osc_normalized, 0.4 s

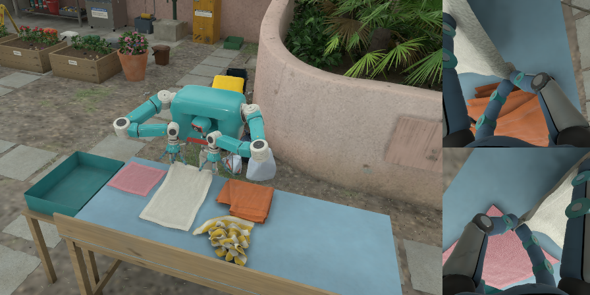R 279 -149 900, 6 1 -100, 100 -1 6, 1, tips 0 -7 122, 81 0 120, 0 8 122, -85 0 118. L 280 105 898, 7 3 -100, -94 -32 -7, 0, tips 0 -1 121, 78 0 121, 0 -13 121, -78 0 121. Base. Camera 1833 531 2095, -82 -20 -54, -27 96 5

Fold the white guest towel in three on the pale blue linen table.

[-0.016, 0.000, 0.204, -0.004, -0.007, 0.002, 0.99, 0.000, 0.000, 0.000, 0.000, 0.000, 0.000, 0.000, 0.000, 0.000, 0.000, 0.000, 0.000, -0.013, 0.004, 0.207, 0.008, -0.003, -0.121, 1.00, 0.000, 0.000, 0.000, 0.000, 0.000, 0.000, 0.000, 0.000, 0.000, 0.012, 0.000, 0.002, 0.000, 0.000, 0.000]
